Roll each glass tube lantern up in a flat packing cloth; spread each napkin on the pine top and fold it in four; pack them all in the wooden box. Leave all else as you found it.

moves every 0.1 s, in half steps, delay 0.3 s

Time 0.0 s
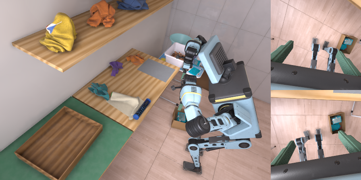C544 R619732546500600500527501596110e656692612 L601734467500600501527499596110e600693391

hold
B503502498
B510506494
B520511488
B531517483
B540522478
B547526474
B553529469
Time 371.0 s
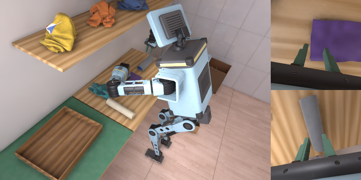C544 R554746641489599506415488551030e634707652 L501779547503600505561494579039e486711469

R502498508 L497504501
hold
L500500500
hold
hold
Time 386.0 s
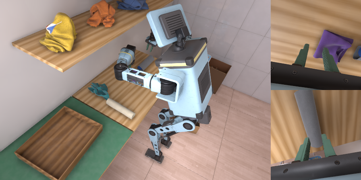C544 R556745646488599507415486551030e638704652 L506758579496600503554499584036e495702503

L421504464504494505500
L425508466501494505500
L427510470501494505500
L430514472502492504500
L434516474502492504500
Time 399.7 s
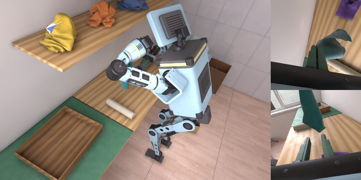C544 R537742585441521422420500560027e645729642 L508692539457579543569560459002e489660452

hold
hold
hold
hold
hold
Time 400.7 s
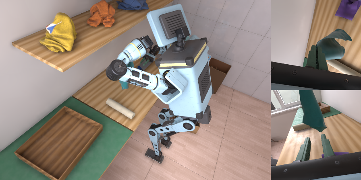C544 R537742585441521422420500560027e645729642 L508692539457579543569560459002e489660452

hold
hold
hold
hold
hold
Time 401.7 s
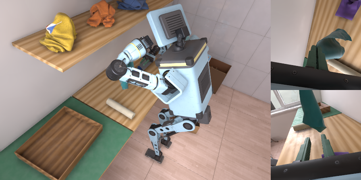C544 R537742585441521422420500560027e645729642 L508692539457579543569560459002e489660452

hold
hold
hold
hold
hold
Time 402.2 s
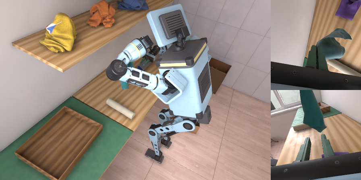C544 R537742585441521422420500560027e645729642 L508692539457579543569560459002e489660452

hold
hold
hold
hold
hold
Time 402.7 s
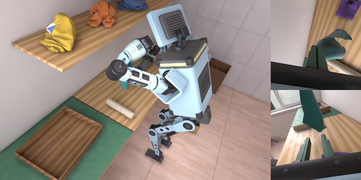C544 R537742585441521422420500560027e645729642 L508692539457579543569560459002e489660452

hold
hold
hold
hold
hold
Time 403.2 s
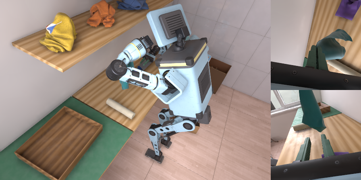C544 R537742585441521422420500560027e645729642 L508692539457579543569560459002e489660452

hold
hold
hold
hold
hold
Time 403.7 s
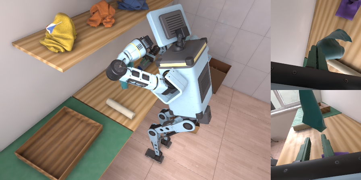C544 R537742585441521422420500560027e645729642 L508692539457579543569560459002e489660452

L500500500500498500500
R498500499 L500500500504494498500
R498500499499500502500 L500500500506488494500
R497500498 L500500500508484491500
R498502496 L500500500512478488500
R496500495500502500500 L500500500515474486500
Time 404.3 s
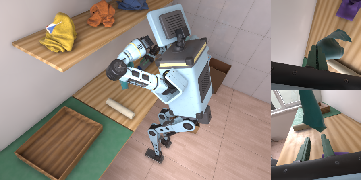C544 R537742584441521422420500560027e645729642 L508692539456579543571560463002e489660452

R495500497497502501500 L500500500516472484500
R495502497497502501500 L500500500516470484500
R495502497499502502500 L500500500516470484500
R496500495 L500500500516470484500e501498498
R494500494499502502500 L500500500516470484500
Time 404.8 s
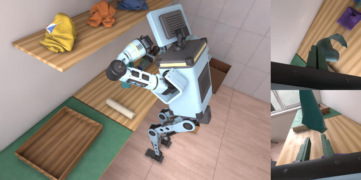C544 R536742584440519422421500561027e644730641 L508692539457579543584553487002e488660452

R494500494 L500500500516470484500
R496502495 L500500500516470484500
R495502497497502501500 L500500500516470484500
R495502497 L500500500518470483500
R495502497 L500500500516470484500
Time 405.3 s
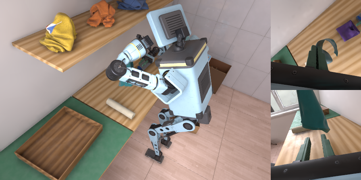C544 R534742582439518423422500562027e644732641 L508692539456579543590539520002e488661452

R495500497499502502500 L500500500516470484500
R495500497 L500500500518470485500e501498498
R496500495499502502500 L500500500518470485500
R494500494 L500500500516470484500
R496502495500502500500 L500500500516470484500
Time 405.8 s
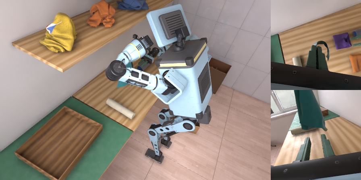C544 R533743581437516424423500563027e643734640 L508692539456579543583517552002e488661453

R495502497499502502500 L500500500516470484500
R495502497497502501500 L500500500516472484500
R495500497 L500500500515472486500
R495500497500502500500 L500500500513476487500
L500500500511482490500
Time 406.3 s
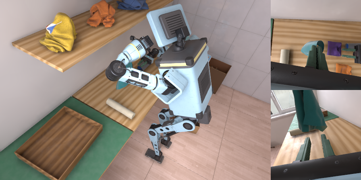C544 R531743580436515424424500565027e642734639 L508692539456579543568498573002e488662453

R498500499 L500500500507488492500e502496497
R498500499499500502500 L500500500505492496500
hold
L500500500500498500500
hold
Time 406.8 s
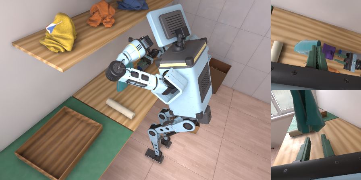C544 R530743580435514425424500565027e641735639 L508692539457579543553484583002e488662453

hold
hold
hold
hold
hold
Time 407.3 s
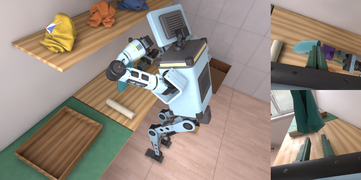C544 R530743580435514425424500565027e641736639 L508692539456579543552484584002e488662453

hold
hold
hold
hold
hold
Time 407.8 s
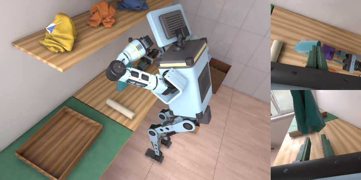C544 R530743580435514425424500565027e641736639 L508692539456579543552484584002e488662453

hold
hold
hold
hold
hold
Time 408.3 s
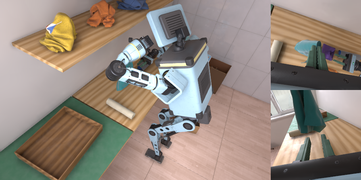C544 R530743580435514425424500565027e641736639 L508692539456579543552484584002e488662453

hold
hold
hold
hold
hold
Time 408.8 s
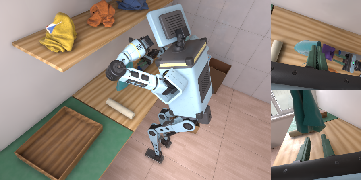C544 R530743580435514425424500565027e641736639 L508692539456579543552484584002e488662453

hold
hold
hold
hold
hold
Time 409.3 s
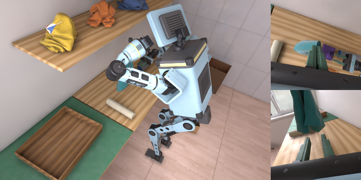C544 R530743580435514425424500565027e641736639 L508692539456579543552484584002e488662453

hold
hold
hold
hold
hold
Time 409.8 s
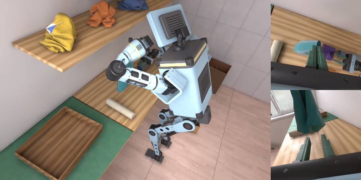C544 R530743580435514425424500565027e641736639 L508692539456579543552484584002e488662453

hold
hold
hold
hold
hold
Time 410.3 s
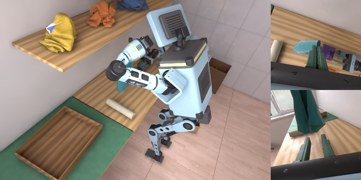C544 R530743580435514425424500565027e641736639 L508692539456579543552484584002e488662453

hold
hold
hold
hold
hold
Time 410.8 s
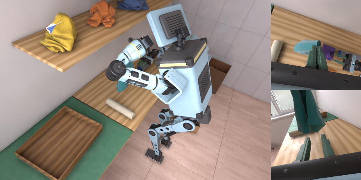C544 R530743580435514425424500565027e641736639 L508692539456579543552484584002e488662453

hold
hold
hold
hold
hold
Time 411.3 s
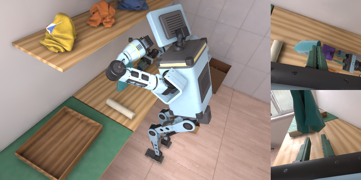C544 R530743580435514425424500565027e641736639 L508692539456579543552484584002e488662453

hold
hold
hold
hold
hold
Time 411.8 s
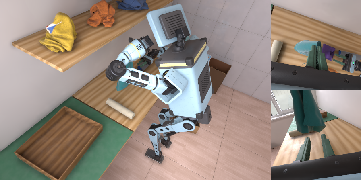C544 R530743580435514425424500565027e641736639 L508692539456579543552484584002e488662453

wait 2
L500500500501498498500
R499500497500502500500 L500500500505494496500
R498500496500504500500 L500500500506490494500
R498498496499506502503 L500500500507486492500
R498498496497506501500 L500500500511482490500
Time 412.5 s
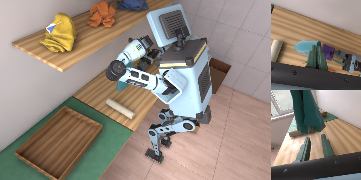C544 R530743580435514425424500566027e641736639 L508692539456579543551482584002e488662453

R498498496497506501500 L500500500513478489500
R496498495499508502500 L500500500514476488500
R497498493498508503500 L500500500513476487500
R497498493498508503500 L500500500513474487500
R496498495499510502500 L500500500514474488500
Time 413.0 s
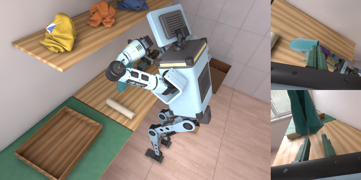C544 R530743578431512429428500570030e642736638 L508692539456579543535470589002e488662453

R496498495497510501503 L500500500514476488500
R496498495496508502500 L500500500514476488500e501498498
R494498494498508503500 L500500500513476487500
R496496495499508502500 L500500500513476487500
R498498496499506502500 L500500500512480488500
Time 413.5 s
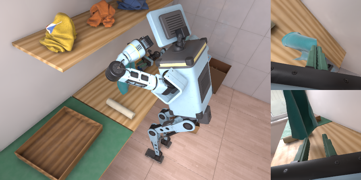C544 R529742577425509435434500575033e643736638 L508692539456579543509456589002e487663454

R498500496499506502500 L500500500510484492500
L500500500506490494500
R498498499500502500500 L502500501504494498500
L500500500503496499500
hold
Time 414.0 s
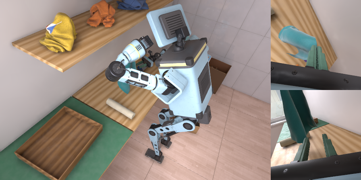C544 R528742576421507439439500579033e642735639 L508692539456579543487447584002e487663454

hold
hold
hold
hold
hold
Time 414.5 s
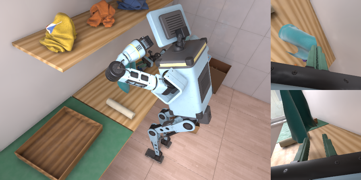C544 R527742576421507440439500580033e642735639 L508692539456579543485446583002e487663454

hold
hold
hold
hold
hold
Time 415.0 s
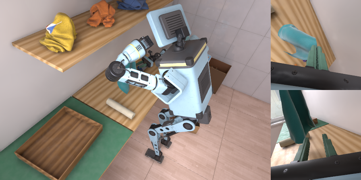C544 R527742576421507440439500580033e642735639 L508692539456579543485446583002e487664454

hold
hold
hold
hold
hold
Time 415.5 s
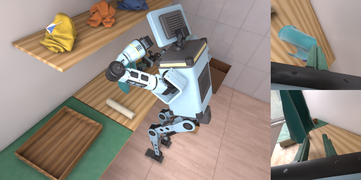C544 R527742576421507440439500580033e642735639 L508692539456579543485446583002e487664454

hold
hold
hold
hold
hold
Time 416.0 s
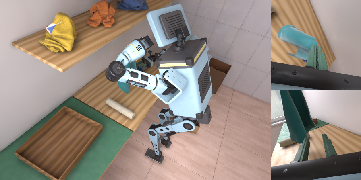C544 R527742576421507440439500580033e642735639 L508692539456579543485446583002e487663454

hold
hold
hold
hold
hold
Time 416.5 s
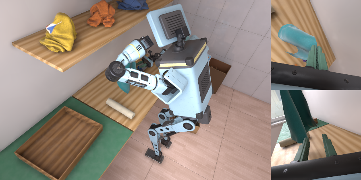C544 R527742576421507440439500580033e642735639 L508692539456579543485446583002e487663454

hold
hold
hold
hold
hold
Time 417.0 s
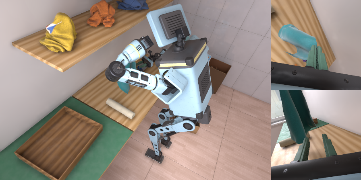C544 R527742576421507440439500580033e642735639 L508692539456579543485446583002e487663454

hold
hold
hold
hold
hold
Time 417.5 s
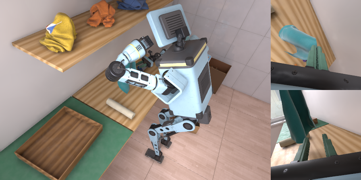C544 R527742576421507440439500580033e642735639 L508692539456579543485446583002e487663454

hold
hold
hold
hold
hold
